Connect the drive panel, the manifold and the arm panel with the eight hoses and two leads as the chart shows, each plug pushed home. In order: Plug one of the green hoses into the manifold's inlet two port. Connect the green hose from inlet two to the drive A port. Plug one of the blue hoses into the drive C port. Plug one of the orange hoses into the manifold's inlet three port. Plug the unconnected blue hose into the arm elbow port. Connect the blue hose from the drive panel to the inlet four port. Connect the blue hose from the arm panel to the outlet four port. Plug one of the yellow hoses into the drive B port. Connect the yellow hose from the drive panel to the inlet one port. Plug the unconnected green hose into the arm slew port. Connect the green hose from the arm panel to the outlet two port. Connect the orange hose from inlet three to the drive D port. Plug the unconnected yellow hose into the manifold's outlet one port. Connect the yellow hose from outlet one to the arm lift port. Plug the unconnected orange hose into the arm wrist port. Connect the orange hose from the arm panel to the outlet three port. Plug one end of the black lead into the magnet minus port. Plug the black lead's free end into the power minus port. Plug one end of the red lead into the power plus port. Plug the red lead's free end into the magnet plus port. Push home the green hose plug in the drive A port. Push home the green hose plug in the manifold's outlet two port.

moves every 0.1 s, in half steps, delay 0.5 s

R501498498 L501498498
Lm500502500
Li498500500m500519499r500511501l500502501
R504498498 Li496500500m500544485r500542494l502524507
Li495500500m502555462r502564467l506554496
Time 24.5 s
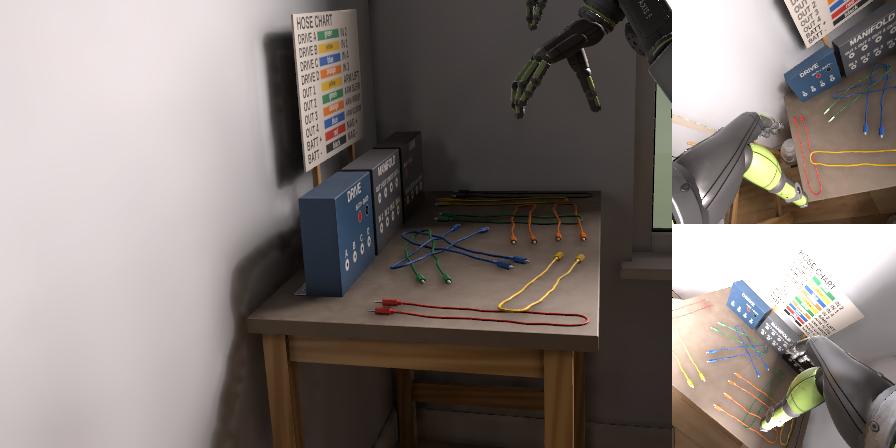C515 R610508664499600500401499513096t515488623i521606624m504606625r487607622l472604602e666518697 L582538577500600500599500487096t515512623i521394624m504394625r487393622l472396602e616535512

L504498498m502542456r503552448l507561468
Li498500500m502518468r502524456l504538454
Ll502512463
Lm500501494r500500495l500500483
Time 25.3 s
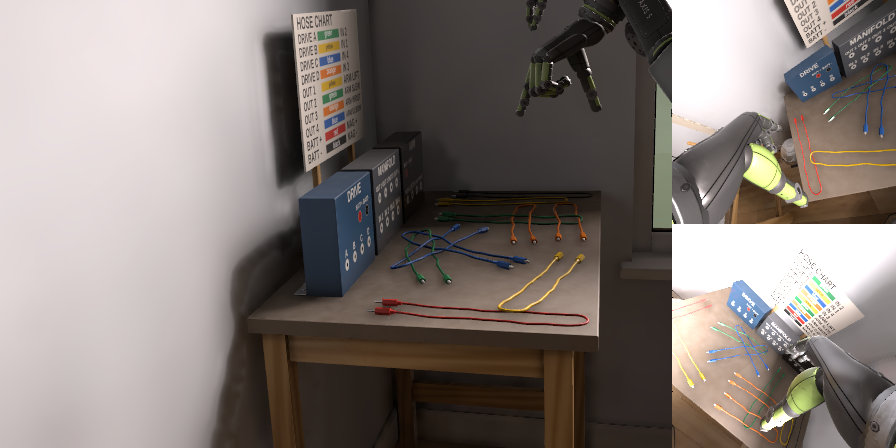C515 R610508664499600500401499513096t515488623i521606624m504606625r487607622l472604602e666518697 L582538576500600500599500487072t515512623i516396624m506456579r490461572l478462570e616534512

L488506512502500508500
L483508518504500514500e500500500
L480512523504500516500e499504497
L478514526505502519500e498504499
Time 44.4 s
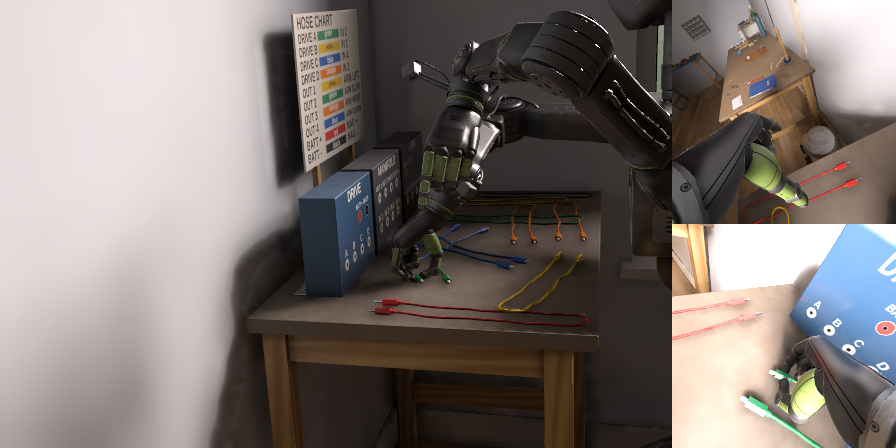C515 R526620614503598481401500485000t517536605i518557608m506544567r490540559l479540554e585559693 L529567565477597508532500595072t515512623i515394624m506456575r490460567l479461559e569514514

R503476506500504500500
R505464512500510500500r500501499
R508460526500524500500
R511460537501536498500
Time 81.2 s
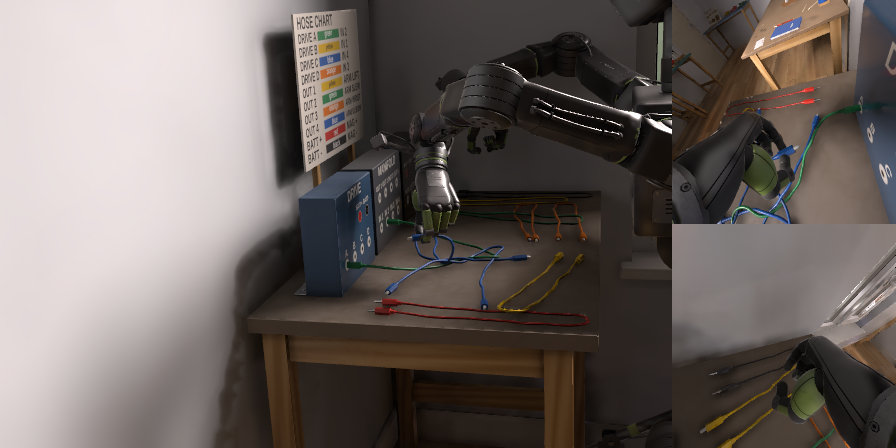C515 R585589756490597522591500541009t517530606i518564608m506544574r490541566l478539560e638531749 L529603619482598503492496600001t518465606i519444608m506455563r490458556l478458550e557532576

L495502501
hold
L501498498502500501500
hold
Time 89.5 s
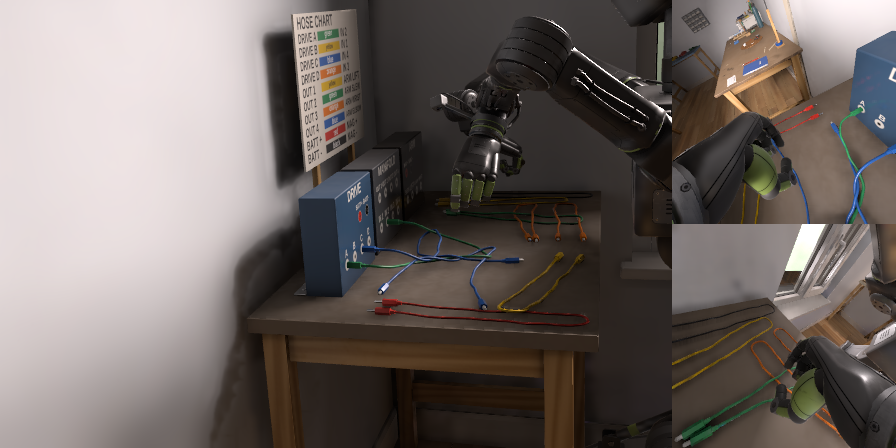C515 R587597713497598522599500515014t517527606i518567607m506544574r490541566l478539560e620529738 L545586608476597508531500595009t518470607i518436608m507457574r490460566l479461559e569516558

R503518409497516501500
R504512430497512501500
R503506455496508502500
R501502479
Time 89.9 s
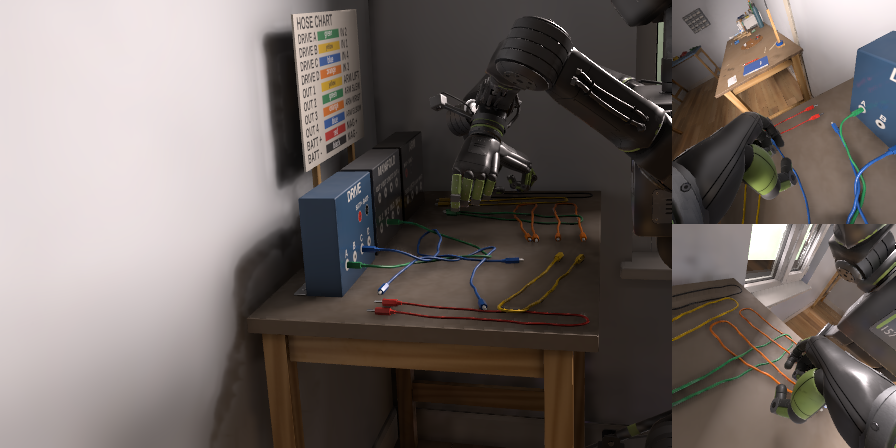C515 R588601690500598521600500501014t517527606i518567607m506544574r490541566l478539560e610529728 L545585607477597508531500595009t518470607i518436608m507457574r490460566l479461559e569516558

R501500494
hold
hold
hold
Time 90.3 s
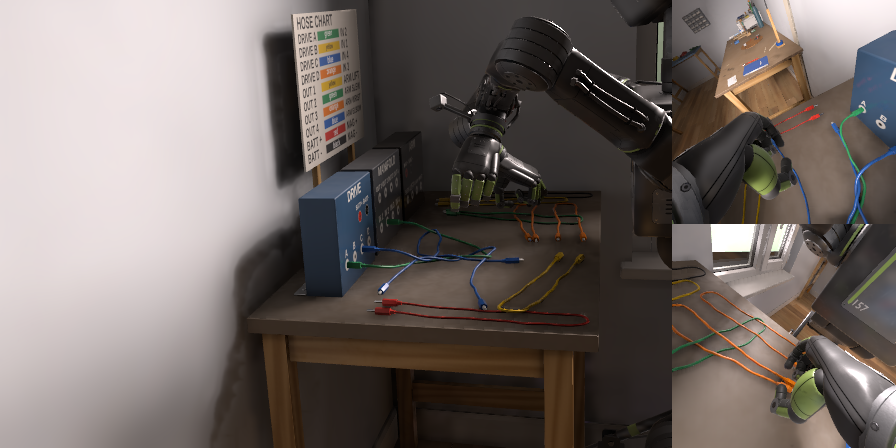C515 R589604673502598520600499491014t517527606i518567607m506544574r490541566l478539560e602531718 L545586607477597508531500595009t518470607i518436608m507457574r490460566l479461559e569516558

hold
hold
R502498504 L503498502
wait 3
B500499500
B500491500
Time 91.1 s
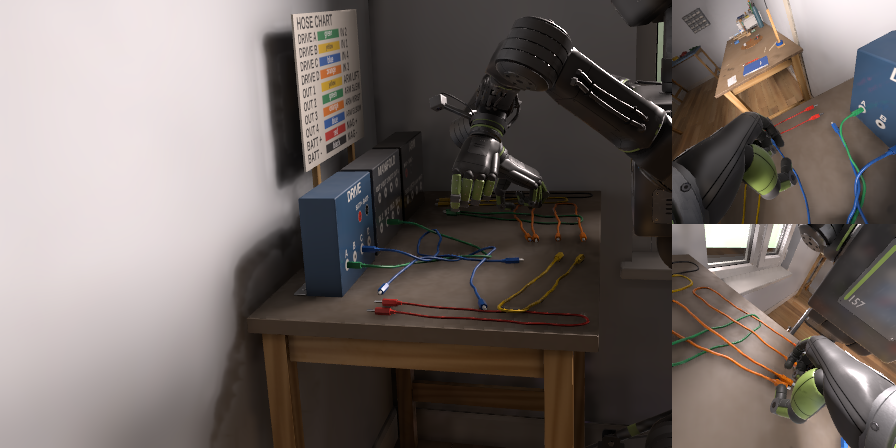C515 R589605671502598519599500490014t517527606i518567607m506544574r490541566l478539560e601531717 L545586607477597508531500595009t518470607i518436608m507457574r490460566l479461559e569516558

B500480500
B501475500
B501480500
hold
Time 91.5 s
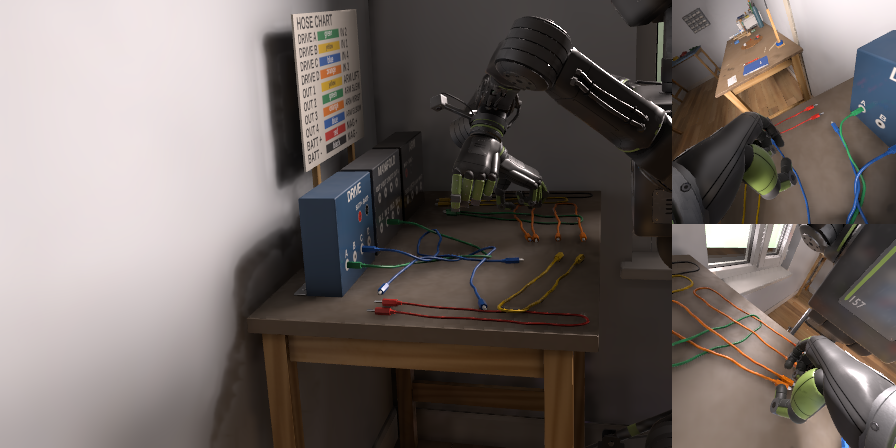C515 R589605672502598519599500490014t517527606i518567607m506544574r490541566l478539560e601531717 L545586608477597508531500595009t518470607i518436608m507457574r490460566l479461559e569516558

L498500487501500498500
hold
hold
hold
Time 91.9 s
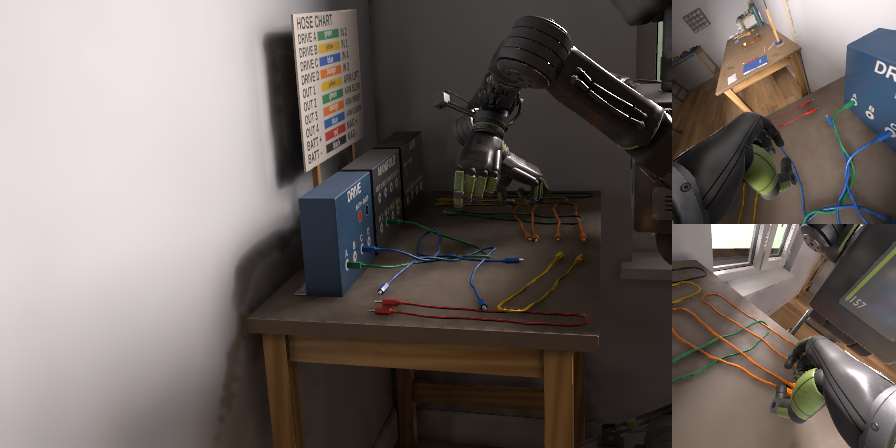C515 R591605680501598519599500490014t517527606i518567607m506544574r490541566l479539560e604531724 L548585616476597508531500595009t518470607i518436608m507457574r490460566l479461559e571516565

R503500506
R502500504500502500500 L502498504
hold
hold
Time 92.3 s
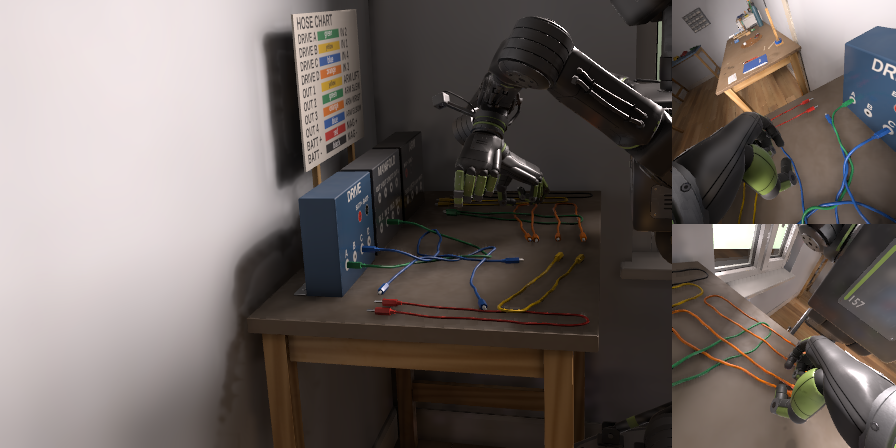C515 R591605679502598519599500490014t517527606i518567607m506544574r490541566l478539560e604531726 L548586615477597508531499595009t518470607i518436608m507457574r490460566l479461559e571516566

hold
R503504499
R503508499
R501510498500498500500
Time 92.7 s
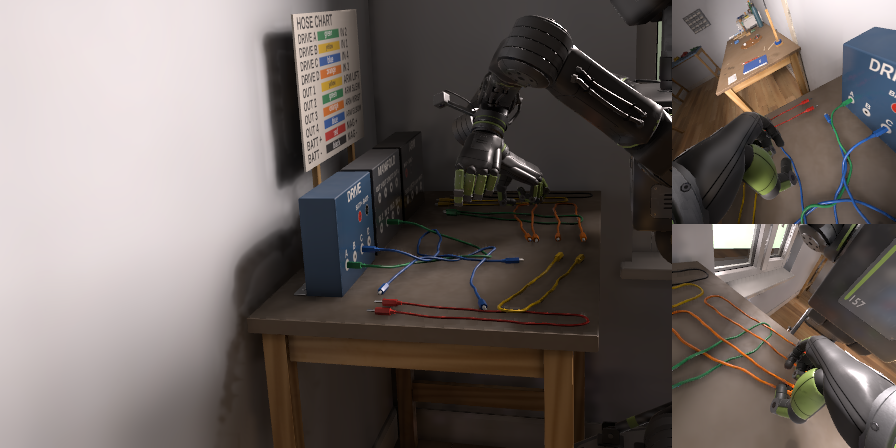C515 R591605680502598519599500489014t517527606i518567607m506544574r490541566l478539560e604531726 L548585616477597508531500595009t518470607i518436608m507457574r490460566l479461559e571516567

R501508498
R501506498
hold
hold
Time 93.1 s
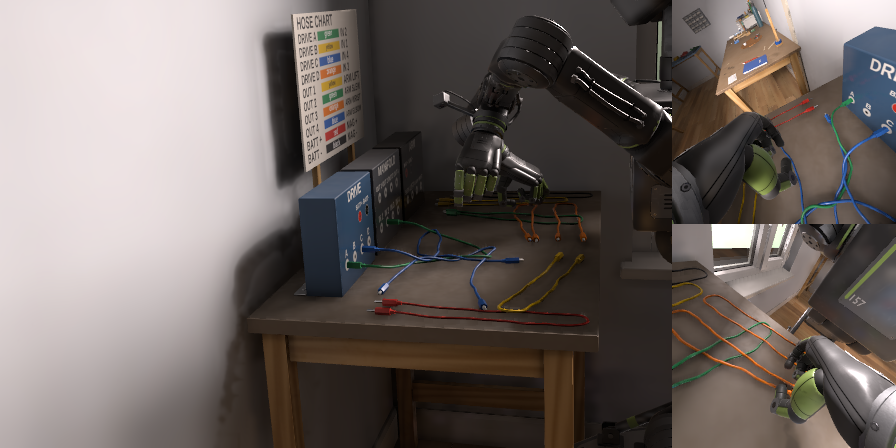C515 R591606680502598519599500489014t517527606i518567607m506544574r490541566l478539560e604532726 L548585616477597508531500595009t518470607i518436608m507457574r490460566l479461559e571516567

hold
hold
R504508514499502502500t500505500i500496500
R507520527500506500500
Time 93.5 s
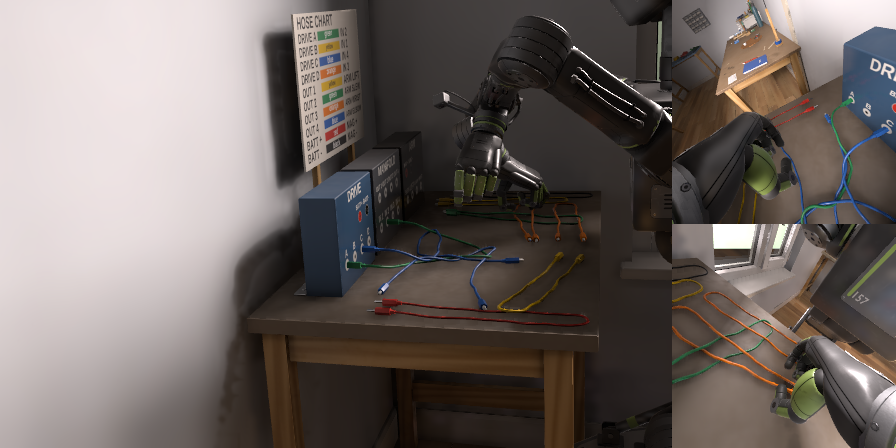C515 R591608680502598519599500490014t517527606i518567607m506544574r490541566l478539560e603533725 L548586616477597508531500595009t518470607i518436608m507457574r490460566l479461559e571516567

R508530542500508500500i500496500
R508538546500508500500t500499500i500499500
R507538535500506500500t501503498i501495498m500500499r500500499l500500499
R504532516500504500500t500499500i500498500m499500500r500500501l501500500
R501524505t500506498i501493498m500500498r500500498l500500498
R502516501t500500501i500500501m500500501r500500501l501500500
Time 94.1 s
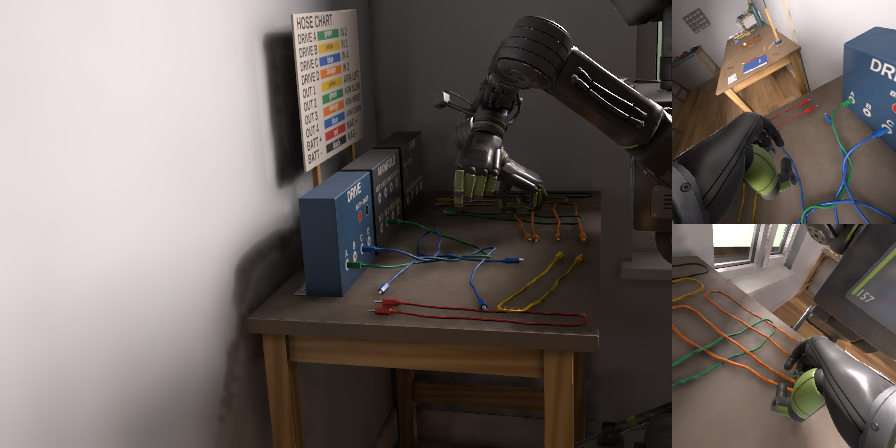C515 R592610682502598519599500488009t517530606i518565607m506544574r490541566l478539560e604534728 L548585616477597508531500595009t518470607i518436608m507457574r490460566l479461559e571516566

R503508499i500502501
Rl500500501
R502498501i499503501
hold
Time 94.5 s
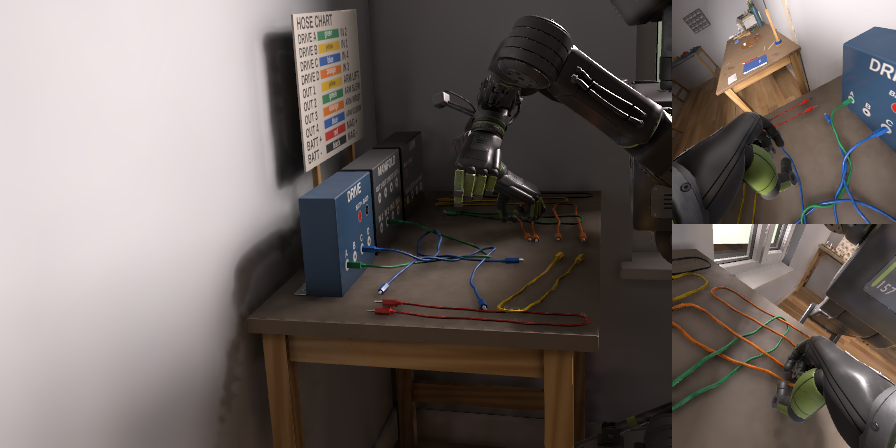C515 R593618690503598519599500483005t518532605i518561606m506543573r490540565l479539559e605538733 L548585616477597508531500595009t518470607i518436608m507457574r490460566l479461559e571516566

Ri499502501
Rt499505500i500496501
Rt500505500
Rt500504500i501495500
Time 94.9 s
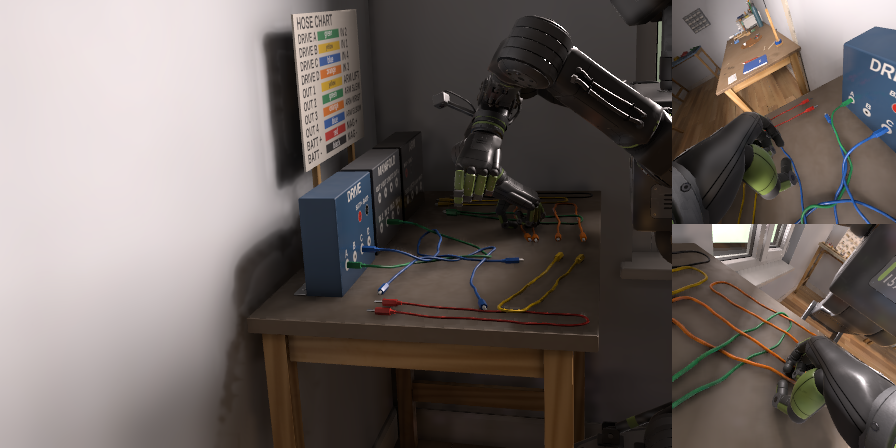C515 R592620690503598519599500483005t518532606i518561607m506543574r490540566l479539559e605540733 L548585616477597508531500595009t518470607i518436608m507457574r490460566l479461559e571516566

Ri501494499
Ri501494499
Rt500501500i501495500
Rt500496500i501495500
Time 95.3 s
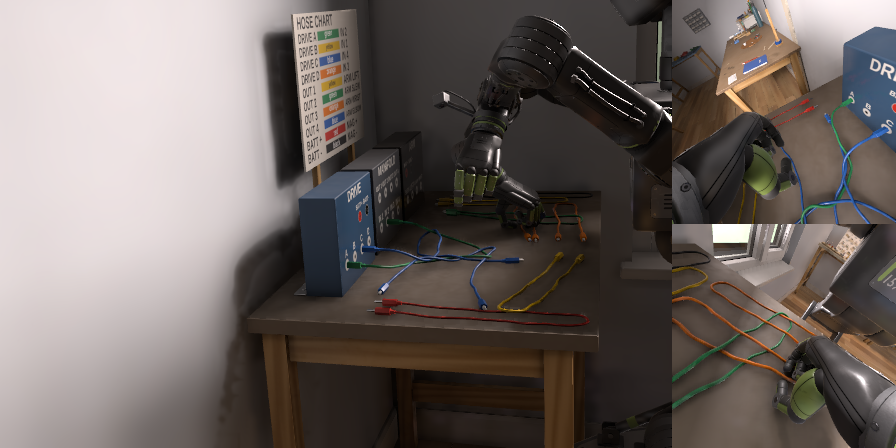C515 R592620690503598519599500483005t518533606i518562608m506543574r490540566l479539560e605540733 L548585616477597508531500595009t518470607i518436608m507457574r490460566l479461559e571516566

Ri501495499
Ri500495499
Rt500501500i500499499
Rt501508497i501494496m500500498r500500498l500500499
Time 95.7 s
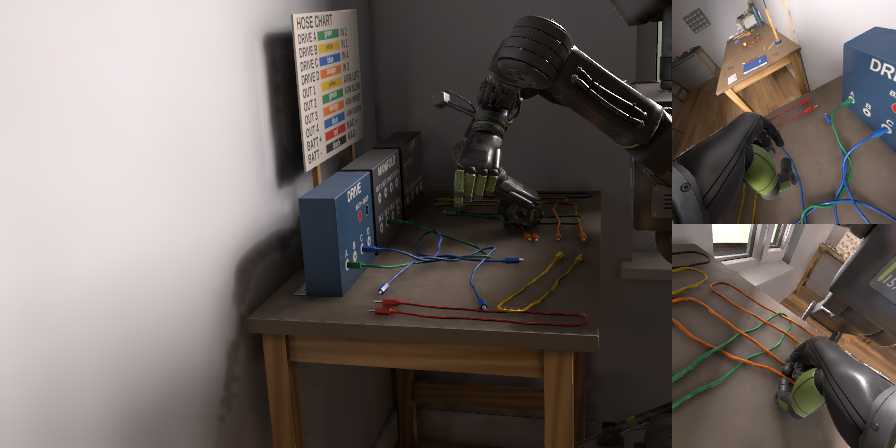C515 R593620690503598519599500483000t518537606i519555608m506543574r490540566l479539560e605540733 L548585616477597508531500595009t518470607i518436608m507457574r490460566l479461559e571516567

Rt501514493i502489492m500500497r500500497l501500497
Rt502516491i503486490m500500497
Rm500500497r500500497l501501497
Rt502516491m500500497r500500497l501500497
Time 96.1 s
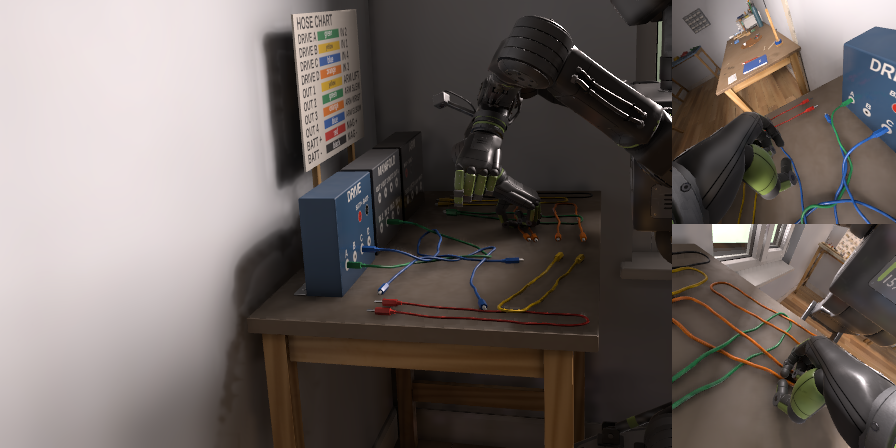C515 R593620690503598519599500483000t518533606i520551608m506543574r490540566l479539560e605540733 L548585616477597508531500595009t518470607i518436608m507457574r490460566l479461559e571516567

Ri503486490m500500497l500500498
Rt502517491m500500497r500500497l500500498
Rm500500497l500500498
Rt502517490m500500497r500501497l500501498
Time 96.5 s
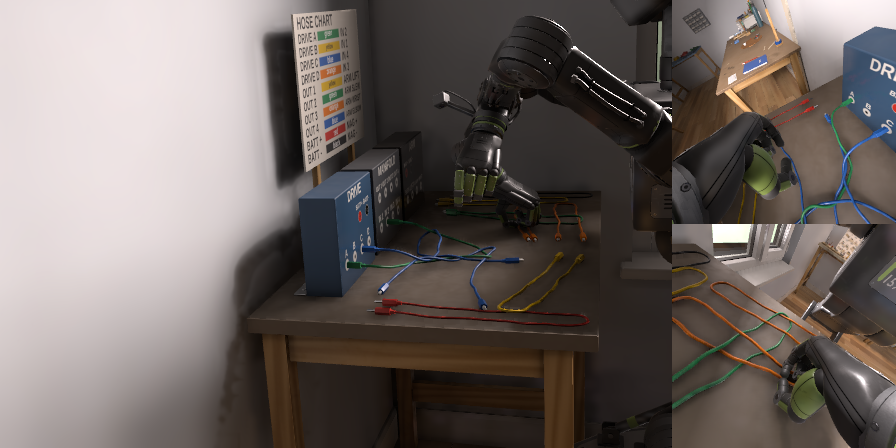C515 R592620690503598519599500483000t518536606i520550607m506544571r490540563l479539557e605540733 L548585616477597508531500595009t518470607i518436608m507457574r490460566l479461559e571516567

R500500500500502500500i503485489m500500497l500501498
R494496503500506500500r499501498
R483492509500514500500m500501498l500501499
R470490515500526500500r499501499l500501499
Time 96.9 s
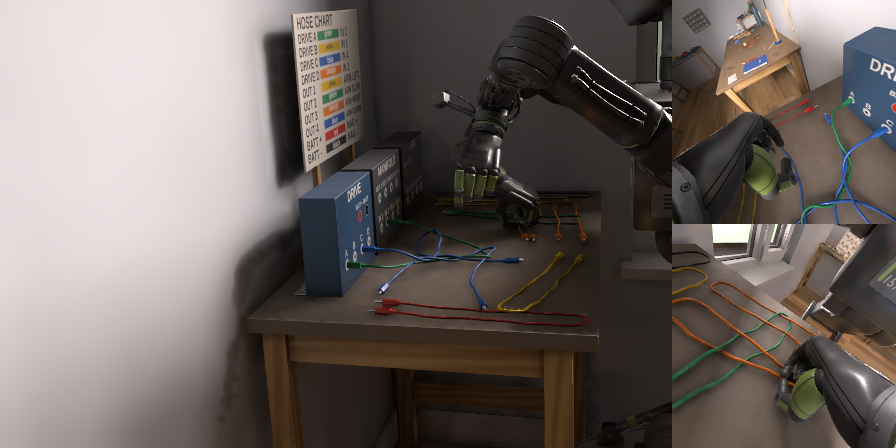C515 R592620690503598519599500483000t518536606i520550608m506544568r490540560l479539554e605540733 L548585616477597508531500595009t518470607i518436608m507457574r490460566l479461559e571516567

R460492521500536500500
R458496524502542501500r500501499
R462502524502540501500r500501499
R469504521499532502500
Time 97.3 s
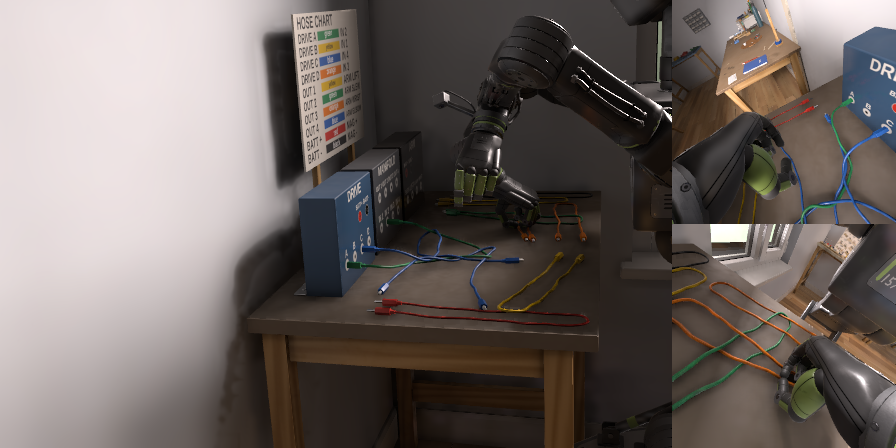C515 R592620690504598519598500481000t517536607i519550608m507544564r490541557l479540552e605540733 L548585616477597508531500595009t518470607i518436608m507457574r490460566l479461559e571516567

R475506518499526502500
R484504511500518500500
R491502507502510501500
R496500502
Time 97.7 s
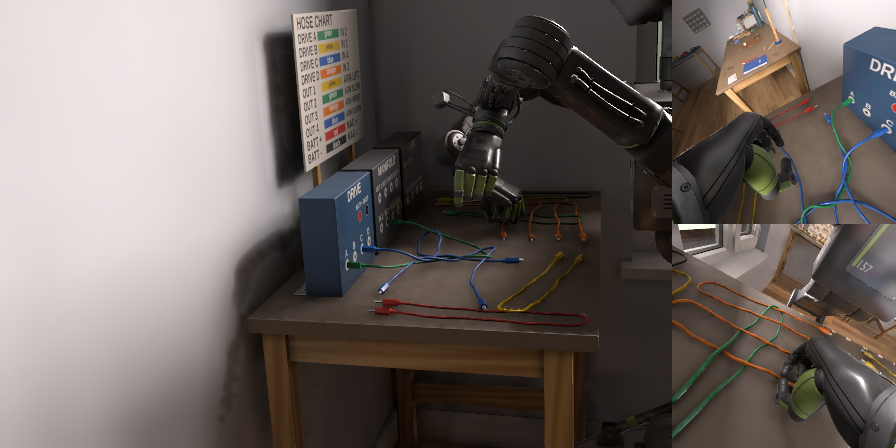C515 R584619694508598517590500457000t517536607i520550608m507545563r490542556l478541551e606542736 L548585616477597508531500595009t518470607i518436608m507457574r490460566l479461559e571516566

hold
hold
hold
hold
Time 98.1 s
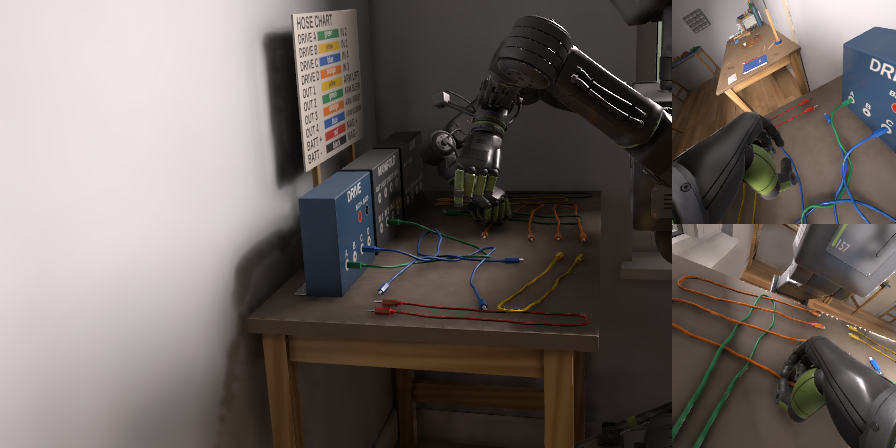C515 R578620698512598515580500440000t517536607i520550608m507545563r490543556l478541551e607544738 L548585616477597508531500595009t518470607i518436608m507457574r490460566l479461559e571516566

hold
hold
R502498501497500501500t502515491i503487490r500500501
R502498501496500502500t501505496i501499496m500499504r500500503l500500503
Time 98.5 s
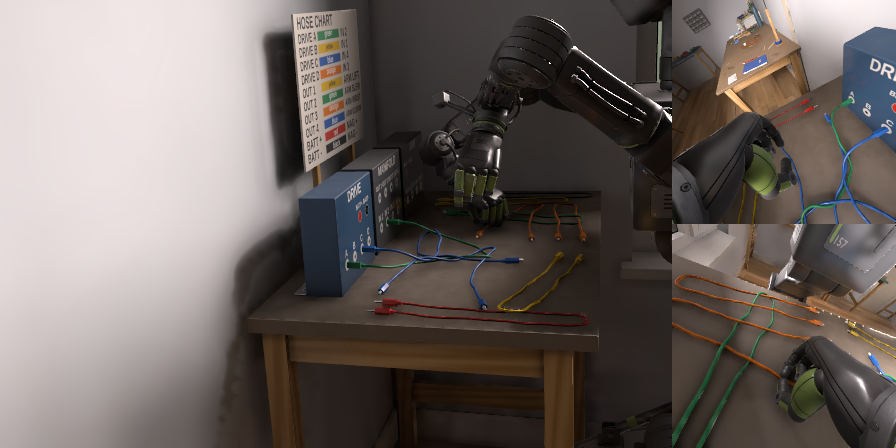C515 R577620698511598515579501439000t517536607i520550608m507545563r490543556l478541551e607544738 L548585616477597508531500595009t518470607i518436608m507457574r490460566l479461559e571516566

Rt500494500i498514500m500499506r500498508l501498507
R501496498503500499500t500489501i498516500m500499509r500499506l500499505
R501494498t500487501i497518500m500499507r500499503l500499503
R503490499501500498500t500492501i499509500m500500505r500500502l500500502
R502486501t500497499r500500502
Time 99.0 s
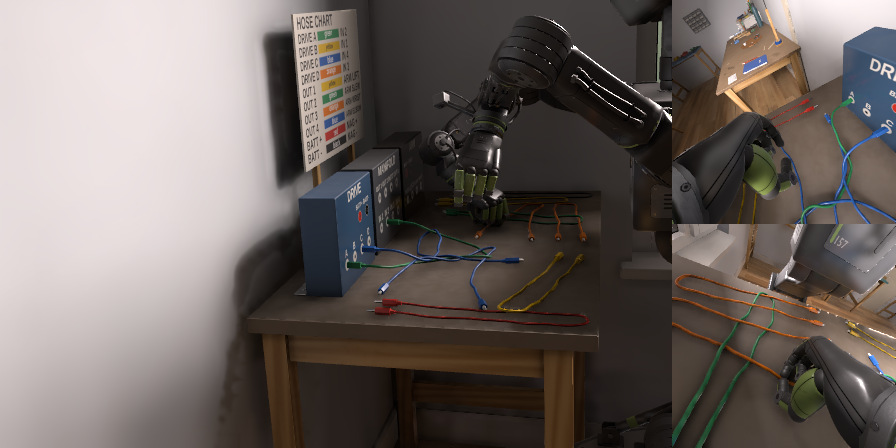C515 R577620698511598515579500439000t517536607i519550608m507545563r490543556l478541551e607544738 L548585616477597508531500595009t518470607i518436608m507457574r490460566l479461559e571516566

R502482501e502486497
R501476498i500499500r500500502l501500501
R500472496500496500500
R499468490500482500500r500499501
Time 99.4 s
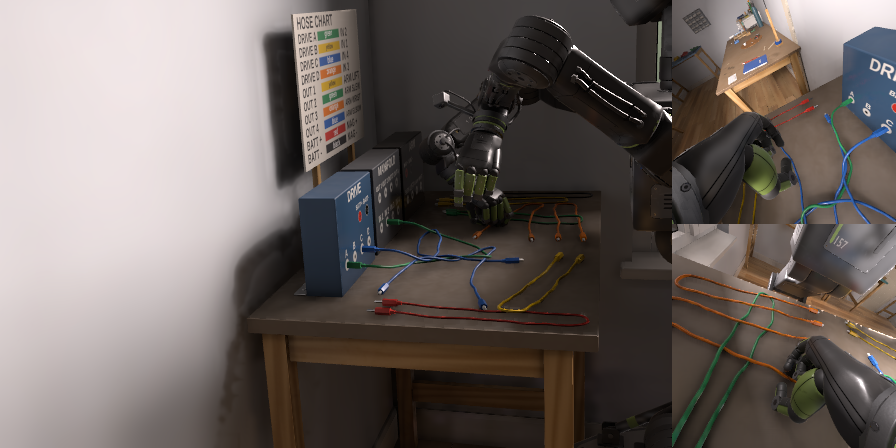C515 R577620698511598515579501439012t517527607i518566608m507543572r490541563l478540557e607544738 L548585616477597508531500595009t518470607i518436608m507457574r490460566l479461559e571516566

R497466485500468500500l500499501
R496468479500458500500
R495472476500454500500
R497478482500462500500
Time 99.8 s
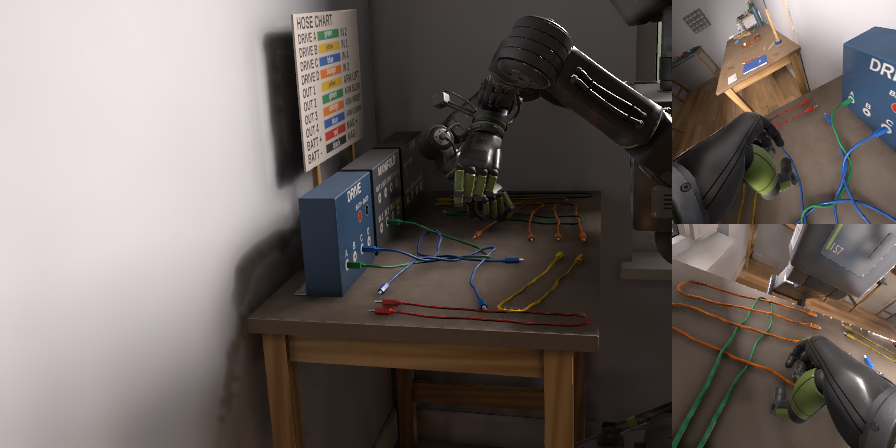C515 R577616698511598515579500439017t517524606i517570608m507543574r490541565l478540559e608542738 L548586616477597508531500595009t518470607i518436608m507457574r490460566l479461559e571516566

R498486487500472500500
R500492493500484500500
hold
hold
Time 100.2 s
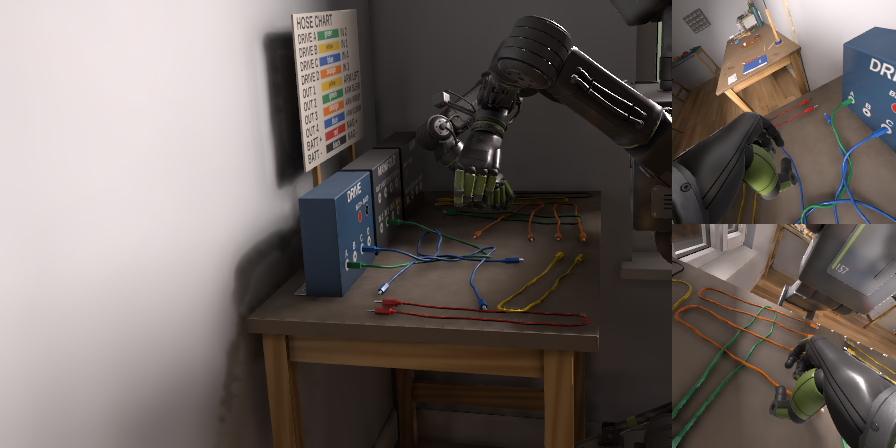C515 R576610695508598517590500457017t517524606i517569608m507543574r490540566l479539560e605538733 L548585616477597508531500595009t518470607i518436608m507457574r490460566l479461559e571516566

hold
hold
R503498499500492500500t500501500i500499500
R503498499500482500500t500505499i501495498m500500498r500500498l500501498
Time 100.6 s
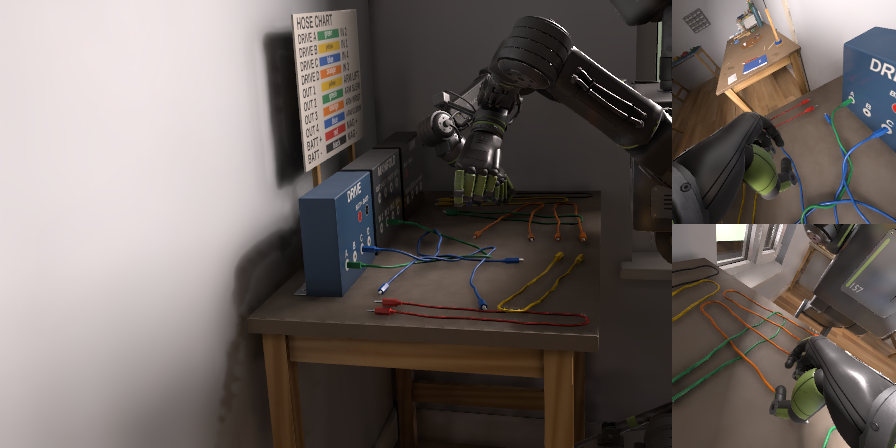C515 R575607692504598518597500478017t517524606i517569608m507543574r490540566l479539560e603537728 L548585616477597508531500595009t518470607i518436608m507457574r490460566l479461559e571516566

R501498498500468500500t500502500i500498500m499500500r500501500l501500500
R499498497500456500500t500506498i501495498m500500498r500500498l501500498
R499498497500450500500t499500500i500499500m500500501r500500501l500500501
R501498498500446500500t500499501i500501501e494486478
R501498498500446500500
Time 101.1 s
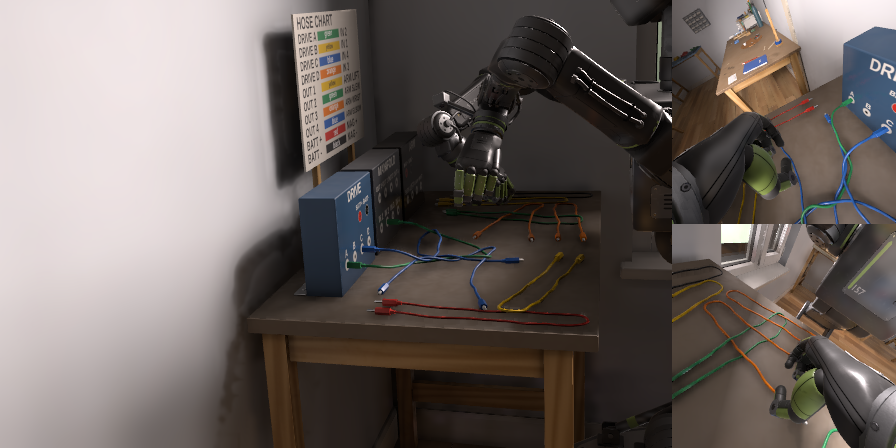C515 R575607692503598518598500482016t517525606i517568608m507543574r490540566l479539560e602537728 L548585616477597508531500595009t518470607i518436608m507457574r490460566l479461559e571516566

R499498497501446503500i499502501
R499500497499446502500
R501500498500444500500
R500498500500444500500
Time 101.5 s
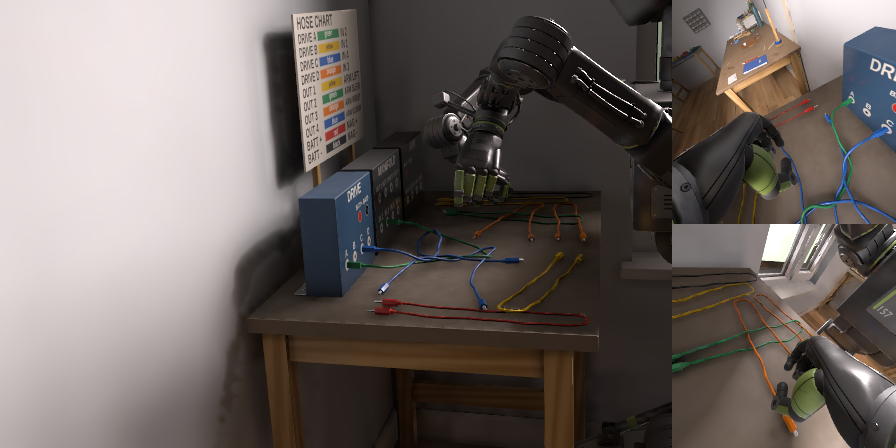C515 R575607691497598518599500515010t517529605i518564606m506543573r490540565l479539559e601536724 L548586616477597508531500595009t518470607i518436608m507457574r490460566l479461559e571516566

R498498499500446500500
R499498497500446500500
R501498498500446500500
R500498500500446500500
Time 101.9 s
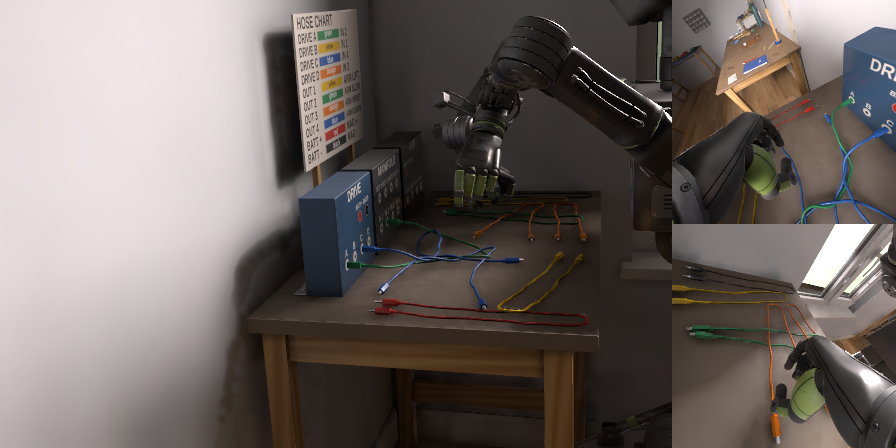C515 R574607691490598515584501554013t517527606i517567608m506543574r490540566l478539560e600534721 L548585616477597508531500595009t518470607i518436608m507457574r490460566l479461559e571516566

R498498499499446502500
R498498499499446502500e515484514
R500500500500446500500
R500498500502446501500
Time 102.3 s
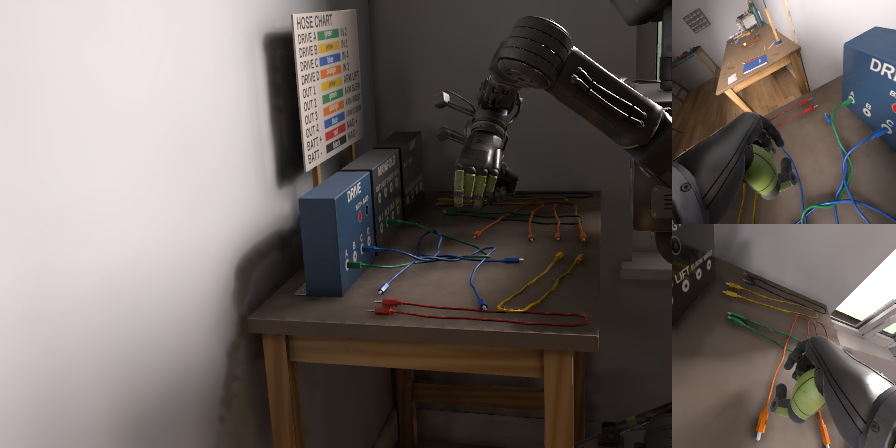C515 R573607690484598510555500584013t517527606i517567608m506543574r490540566l478539560e601532721 L548586616477597508531500595009t518470607i518436608m507457574r490460566l479461559e571516566

R498498499502446501500
R497498501500446500500
R497500501500446500500
R498500499499446502500
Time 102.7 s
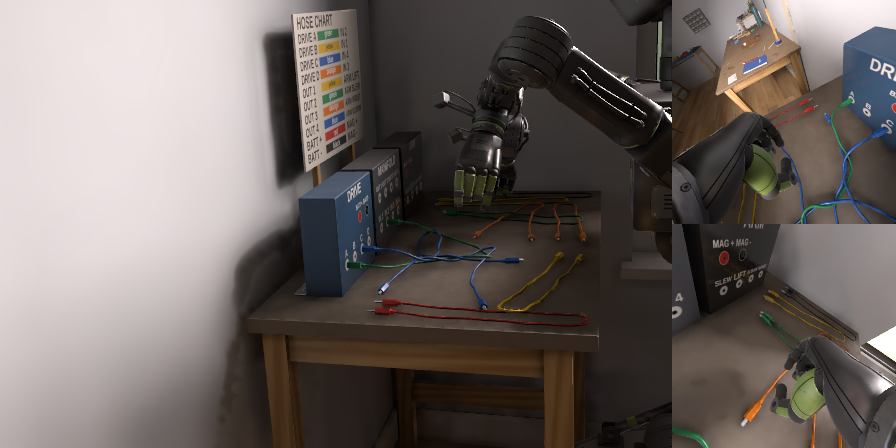C515 R573607690481598503517501599013t517527606i517567608m506543574r490540566l478539560e604529724 L548586616477597508531500595009t518470607i518436608m507457574r490460566l479461559e571516566

R498498499499446502500
R498498499500446500500
R497498501500446500500e539500544
R497498501500446500500
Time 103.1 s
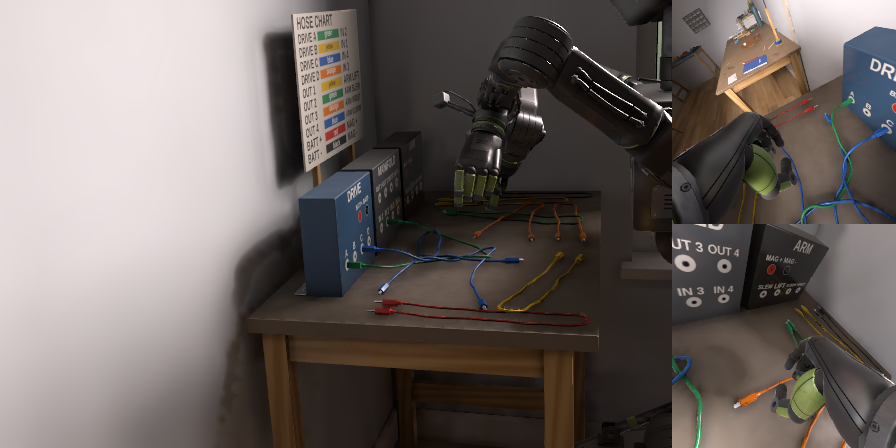C515 R572607689482598496475500597013t517527606i517567608m506543574r490540566l478539560e608527729 L548585616477597508531500595009t518470607i518436608m507457574r490460566l479461559e571516566

R498498499500446500500
R497500498497448501500
R497498498497452501500
R500498500500462500500
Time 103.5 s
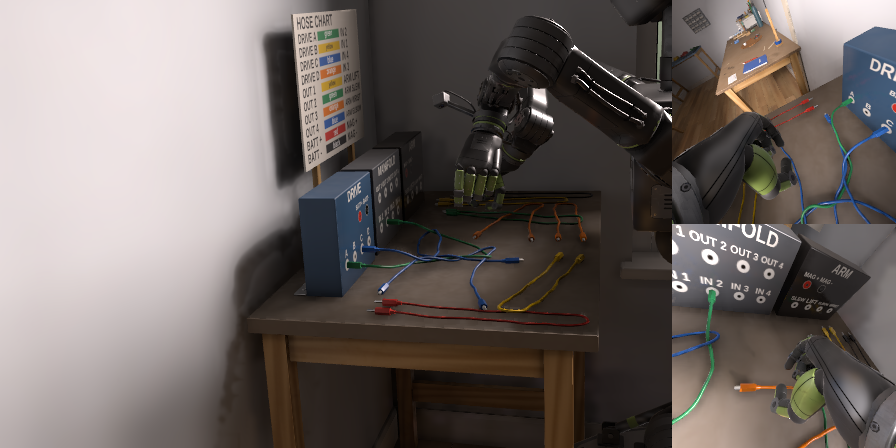C515 R571607689485598489438500579013t517527606i517567608m506543574r490540566l478539560e615527738 L548585616477597508531500595009t518470607i518436608m507457574r490460566l479461559e571516566

R500498500502476501500
R501498498500488500500
R501498498
Re501494498
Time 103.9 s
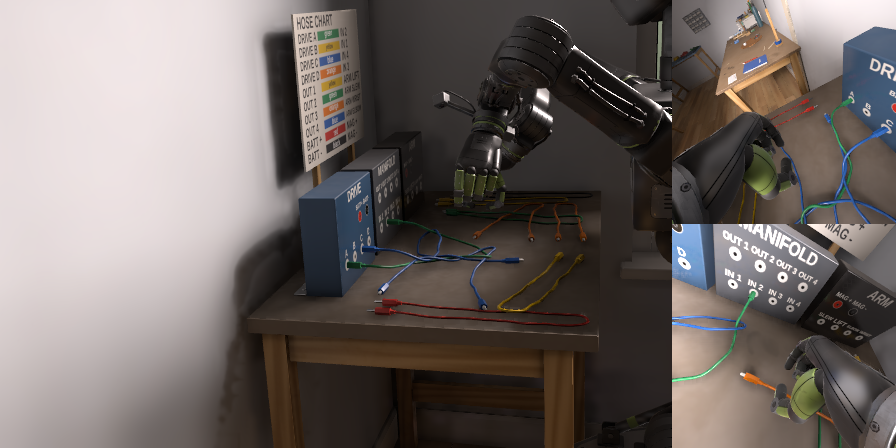C515 R570607688491598483413500549013t517527606i517567608m506543574r490540566l478539560e624529747 L548585616477597508531500595009t518470607i518436608m507457574r490460566l479461559e571516567

hold
hold
hold
hold
